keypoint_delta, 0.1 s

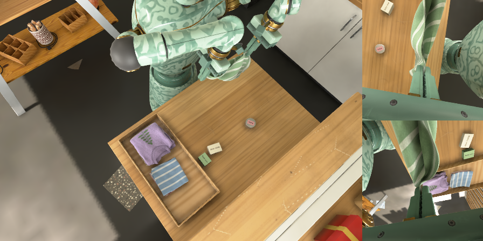R 72 674 418, -29 95 -12, 54 6 -84, 2. L 251 674 527, -32 94 -14, -54 -5 84, 2. Base. Camera 1011, -1 94 34, 100 1 0

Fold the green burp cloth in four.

R498498505504500495499499502 L499498505502500495498500502 B462509514
